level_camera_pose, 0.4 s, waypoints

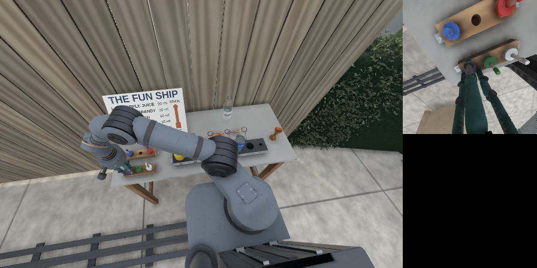R -391 792 286, 0 100 0, 88 0 48, 34. Camera 839, 0 84 54, 100 0 0
R402698321500600500588500548034

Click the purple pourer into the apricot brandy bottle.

R402698322500600500588500548018
